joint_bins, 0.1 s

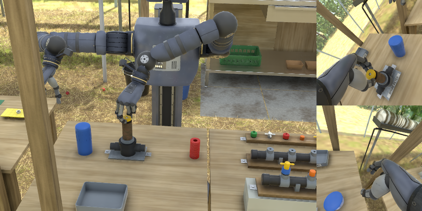R joints 114 88 -96 119 69 -78 78, 489 -419 217, 20 24 -95, 77 -64 0, 56, tips 15 12 125, 24 82 125, 6 82 125, -10 40 66, -22 39 60. L joints 125 1 -116 99 86 -45 71, 483 -136 165, 0 1 -100, -83 56 0, 24, tips 15 -27 124, 24 -66 125, 6 -67 125, -10 -41 56, -22 -41 51. Torso joints 652. Base. Camera 1762 42 930, -87 -4 -49, -5 100 0

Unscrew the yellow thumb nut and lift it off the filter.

128 128 128 128 128 128 128 149 128 128 128 128 128 128 128 128 128 128 128 128 128 128 128 119 121 140 120 124 90 161 25 128 128 128 128 128 128 128 128 128 128 128 128 128 128 128 128 128 128 128
